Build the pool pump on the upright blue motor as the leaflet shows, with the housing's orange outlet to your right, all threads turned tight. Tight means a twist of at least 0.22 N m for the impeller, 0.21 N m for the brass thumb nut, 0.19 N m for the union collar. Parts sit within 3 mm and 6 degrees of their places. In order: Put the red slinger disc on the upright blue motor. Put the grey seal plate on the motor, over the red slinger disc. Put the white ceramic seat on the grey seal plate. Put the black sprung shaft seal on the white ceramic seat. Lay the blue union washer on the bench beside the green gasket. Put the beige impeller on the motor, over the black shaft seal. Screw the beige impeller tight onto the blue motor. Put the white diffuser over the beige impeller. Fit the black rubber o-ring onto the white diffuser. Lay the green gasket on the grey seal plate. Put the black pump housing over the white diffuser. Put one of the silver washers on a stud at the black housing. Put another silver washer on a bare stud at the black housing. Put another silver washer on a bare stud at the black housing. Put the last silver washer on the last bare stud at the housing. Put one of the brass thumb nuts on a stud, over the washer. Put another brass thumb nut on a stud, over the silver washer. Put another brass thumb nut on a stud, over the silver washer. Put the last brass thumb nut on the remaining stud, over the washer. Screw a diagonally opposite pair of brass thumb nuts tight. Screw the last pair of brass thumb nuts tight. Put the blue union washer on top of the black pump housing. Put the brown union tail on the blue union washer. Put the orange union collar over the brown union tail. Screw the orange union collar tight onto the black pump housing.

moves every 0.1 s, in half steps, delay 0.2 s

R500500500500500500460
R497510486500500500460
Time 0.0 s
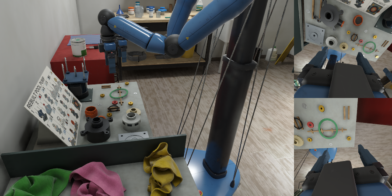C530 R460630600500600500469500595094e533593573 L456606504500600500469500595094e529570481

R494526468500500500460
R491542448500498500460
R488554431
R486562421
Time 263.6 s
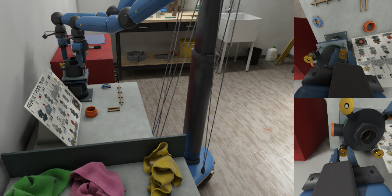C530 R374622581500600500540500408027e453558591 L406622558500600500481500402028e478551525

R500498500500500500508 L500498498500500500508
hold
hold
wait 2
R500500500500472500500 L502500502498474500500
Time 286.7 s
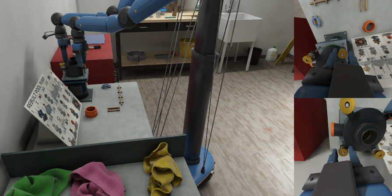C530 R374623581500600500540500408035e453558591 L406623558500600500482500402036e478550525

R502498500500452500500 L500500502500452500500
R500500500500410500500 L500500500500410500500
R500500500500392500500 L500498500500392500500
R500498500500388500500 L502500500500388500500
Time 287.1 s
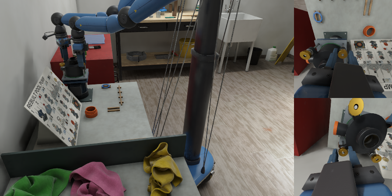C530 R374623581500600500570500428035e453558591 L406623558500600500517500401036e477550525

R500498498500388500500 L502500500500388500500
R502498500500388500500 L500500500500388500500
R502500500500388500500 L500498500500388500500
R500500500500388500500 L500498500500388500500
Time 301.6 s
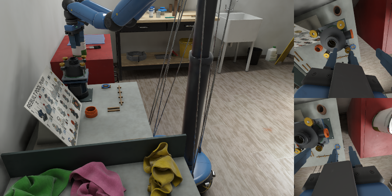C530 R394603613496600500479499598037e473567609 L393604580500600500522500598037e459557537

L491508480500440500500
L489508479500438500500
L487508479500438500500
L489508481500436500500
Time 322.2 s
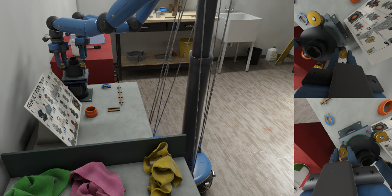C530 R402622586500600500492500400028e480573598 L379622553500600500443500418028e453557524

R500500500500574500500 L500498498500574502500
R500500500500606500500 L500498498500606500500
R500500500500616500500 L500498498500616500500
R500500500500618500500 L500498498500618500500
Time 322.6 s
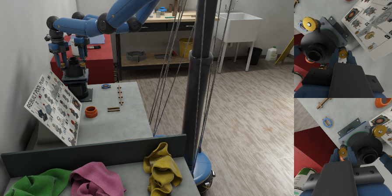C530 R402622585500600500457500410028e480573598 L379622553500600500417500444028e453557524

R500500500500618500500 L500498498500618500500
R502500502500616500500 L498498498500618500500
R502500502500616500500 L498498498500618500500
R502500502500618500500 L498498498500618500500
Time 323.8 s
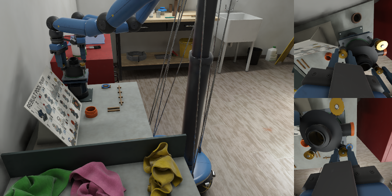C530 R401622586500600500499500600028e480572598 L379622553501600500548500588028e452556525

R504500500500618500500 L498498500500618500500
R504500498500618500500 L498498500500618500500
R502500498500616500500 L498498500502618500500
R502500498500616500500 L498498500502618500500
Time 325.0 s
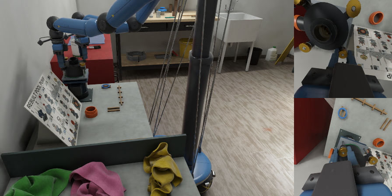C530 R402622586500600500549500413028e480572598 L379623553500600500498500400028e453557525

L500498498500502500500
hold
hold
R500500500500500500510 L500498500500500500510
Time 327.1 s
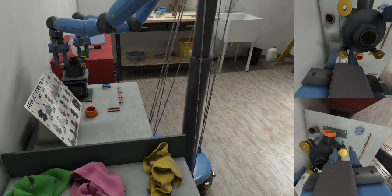C530 R402623586500600500573500569036e480573598 L378622553500600500597500523036e452556524

R502500500500382500500 L500498500500384500500
R500500500500382500500 L502498500500384500500
R500500500500384500500 L502500500500382500500
R500498500500384500500 L500500500500382500500
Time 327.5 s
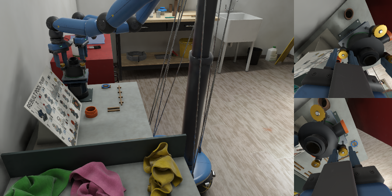C530 R402623586500600500492500600036e480573598 L378622553500600500543500590036e453557524

R500498500500382500500 L500500500500384500500
R500500500502384500500 L500498500500384500500
R502500500502384500500 L502498500500384500500
R502498500500382500500 L500498500500382500500
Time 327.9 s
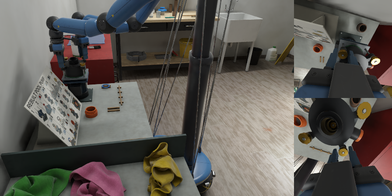C530 R402623586500600500417500556036e480572598 L378623553500600500457500590036e453556524

R500498500500382500500 L500500500500382500500
R500500500500384500500 L500500500500384500500
R500500500500384500500 L502500500500384500500
R500500500500384500500 L500498500500384500500
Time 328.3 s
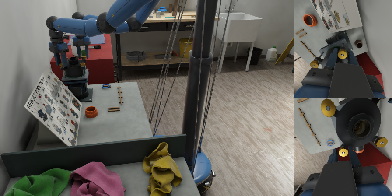C530 R402622586500600500404500471036e480572598 L378622553500600500403500523036e452556524

R502498500500382500500 L500498500500382500500
R502498500500382500500 L500500500500382502500
R500500500500410500500 L502500500500410502500
R500500500500458500500 L502500500500458500500
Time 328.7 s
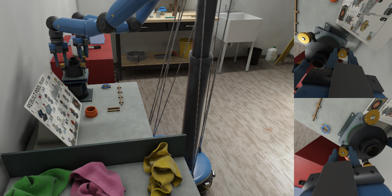C530 R402622586500600500463500407036e480573598 L378622553500600500421500438036e453557524

R500498500500490500500
hold
L500498500500500500500
hold
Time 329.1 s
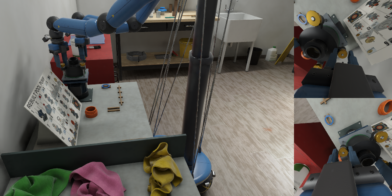C530 R402622586500600500492500400036e480572598 L378623553500600500443500418036e453557524

hold
R502500500500500500479 L502500500500500500479
hold
hold
L500498500
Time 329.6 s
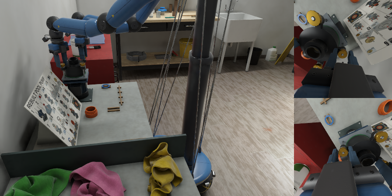C530 R402623586500600500492500400028e480572598 L378623553500600500443500418036e453557524

hold
hold
R500498500500526500500 L498498498500526500500
R500500500500574500500 L500498498500574500500
R500500500500606500500 L500498498500606500500
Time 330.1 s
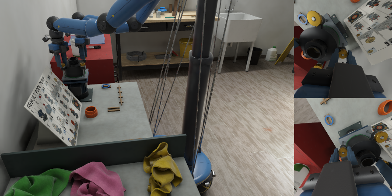C530 R402623586500600500489500401028e480572598 L379623553500600500441500419028e453557524

R500500500500616500500 L500498498500616500500
R500500500500618500500 L498498500500618500500
R500500500500618500500 L498498500500618500500
R502500500500616500500 L498498498500620500500
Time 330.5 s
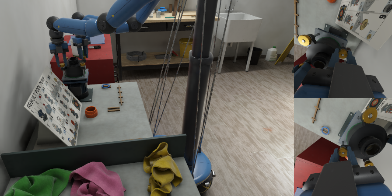C530 R402623585500600500422500438028e480572598 L379623553500600500401500484028e453557524

R502500500500616500500 L498498498500620500500
R502500502500616500500 L498498498500618500500
R502500502500618500500 L498498498500618500500
R502500500500618500500 L498498498500618500500
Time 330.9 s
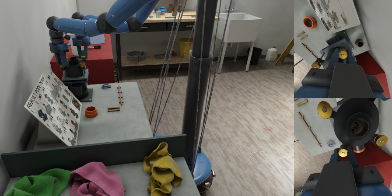C530 R402623585500600500402500521028e480572598 L379623553500600500426500567028e453557524

R502500500500616500500 L498498498500618500500
R502500500500616500500 L498498498502618500500
R504500500500618500500 L498498500502618500500
R504500500500618500500 L498498500502618500500
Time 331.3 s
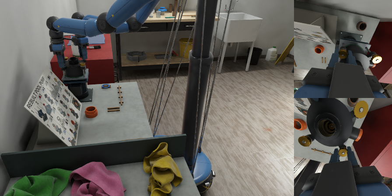C530 R401623585500600500455500589028e480572598 L379623553501600500506500600028e452556525

R504500500500616498500 L498498500502618502500
R504500500500616498500 L498498500502618500500
R504500500500618500500 L498498500500618500500
R504500498500618500500 L498498500500618500500
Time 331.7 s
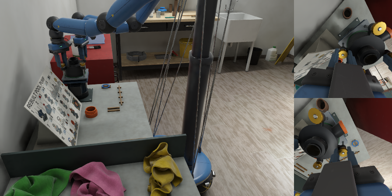C530 R401623586500600500542500591028e480572598 L379623553500600500581500558028e452556525

R502500498500616500500 L498498498500618500500
R502500498498616500500 L498498498502618500500
R502500498498616500500 L500498500502618500500
R502500498500616500500 L500498500500618500500
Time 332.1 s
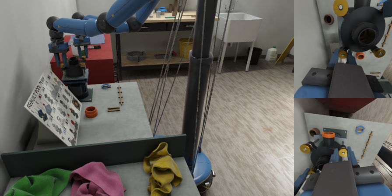C530 R402623586500600500597500524028e480572598 L379623553500600499596500473028e452556525

R502500498500618500500 L500498500500618500500
R502500498500618500500 L500498500500618500500
R502500498500616500500 L498498500500616500500
R500500498500590500500 L498498500500590500500
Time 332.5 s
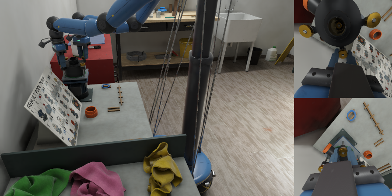C530 R402623586500600500580500440028e480573598 L379623553500600500539500408028e453556525

R500500498500544500500 L498498498500544500500
hold
hold
R500500500500500500510 L500498500500498500510
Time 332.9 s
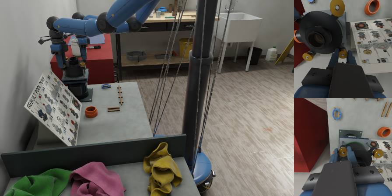C530 R402623586500600500539500408028e480572598 L379623553500600499487499401028e452556525

R500500500500500500508 L500498500500498500508
hold
L500500498
R500498500500492500500 L500500498500492500500
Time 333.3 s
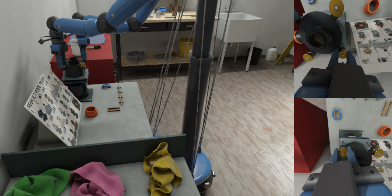C530 R402623586500600500539500408032e480573598 L378623553500600499488500401038e452556525

R500498500500454500500 L500500500500456500500
R502498500500416500500 L502500500500416500500
R502500500500398500500 L502500500500398500500
R500500500500394500500 L502500500500394500500
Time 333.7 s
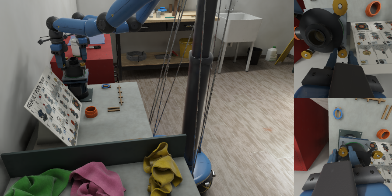C530 R402623586500600500560500420036e480573598 L378623553500600500511500401036e452556525

R500500500500394500500 L500498500500394500500
R500498500500394500500 L500498500500394500500
R502498500500394500500 L500498500500396500500
R502498500500396500500 L502500500500396500500
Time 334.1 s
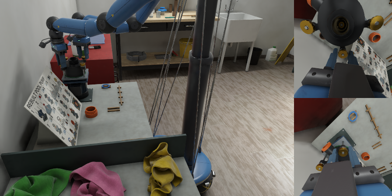C530 R402623586500600500599500487036e480573598 L378623553500600500580500439036e452556525

R500500500500396500500 L502500500500394500500
R500500500500394500500 L502500500500394500500
R500500500500394500500 L500498500500394500500
R502500500500394500500 L500498500500394500500
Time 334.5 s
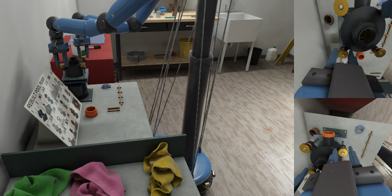C530 R402623586500600500578500563036e480573598 L378623553500600500599500515036e453557524

R502498500500394500500 L500500500500394500500
R500498500500394500500 L502500500500394500500
R500500500500396500500 L502498500500396500500
R500500500502402500500 L500500500500402500500
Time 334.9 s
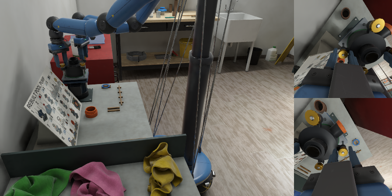C530 R402623586500600500508500600036e480573598 L378623553500600500557500582036e453557524

R500500500502438500500 L500500500500440498500
L500498500500478500500
L500498500500496500500
R502498500
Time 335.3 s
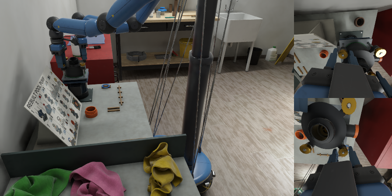C530 R402623586500600500453500588036e480572598 L378623553500600500504500600036e453556524

hold
R502500500500500500479 L500500500500500500479
hold
hold
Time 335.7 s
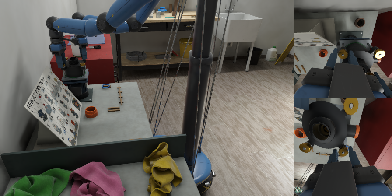C530 R402623586500600500453500588036e480573598 L378623553500600500503500600036e452556524

hold
R500498500
hold
R500498498500508500500 L502498500500508500500
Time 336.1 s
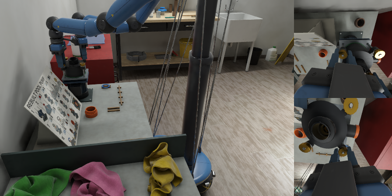C530 R402623586500600500453500588027e480573598 L378623553500600500503500600028e452556525

R500498498500546500500 L502498500500546500500
R500498498498584500500 L502498500500586500500
R500498500498602500500 L502498498500604500500
R500498500500608500500 L502498498500606500500
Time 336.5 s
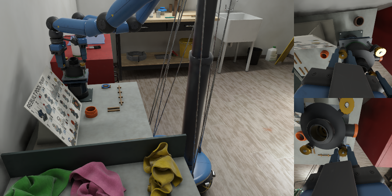C530 R402623586500600500475500597027e480573598 L378623553500600500527500596027e452556525

R500498500500608500500 L502498498500606500500
R500498500500606502500 L502498498500606500500
R500498500500606502500 L500498496500606500500
R500498500500600502500 L500498496500600500500
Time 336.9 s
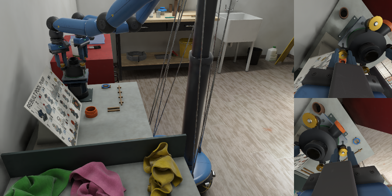C530 R402623585501600500553500585027e480572598 L378623554500600500588500547027e452556525

R500498500500562500500 L500498496500562500500
L500498496500520500500
R500498502500504502500
hold
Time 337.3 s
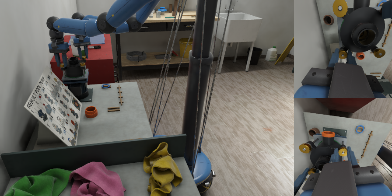C530 R402623585500600500591500542027e480572598 L379623554500600500600500491027e453556525

hold
L498498496500516500500
L498498496500532500500
L498498496498538500500
